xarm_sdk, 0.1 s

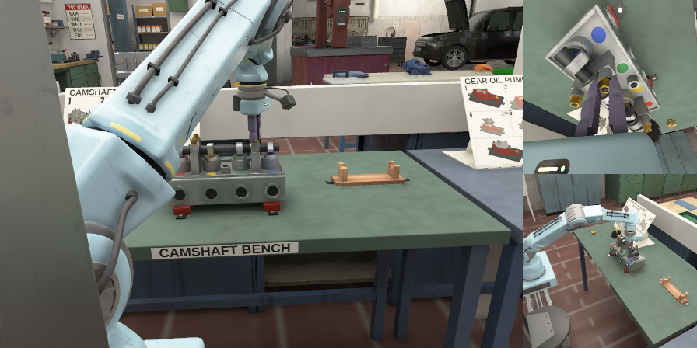R 657 -191 177, 0 0 -100, -92 39 0, 12. Base. Camera -208 -170 395, 94 -4 -34, -5 -100 -2
arm.set_servo_cartesian([657.2, -191.0, 176.8, -179.9, -0.2, -113.2])
arm.set_gripper_position(139)
base.move(0.0, 0.0, 0.0)

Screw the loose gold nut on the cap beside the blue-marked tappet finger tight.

arm.set_servo_cartesian([659.5, -188.8, 176.8, -179.9, -0.2, -137.7])
arm.set_gripper_position(80)
base.move(0.0, 0.1, 0.0)
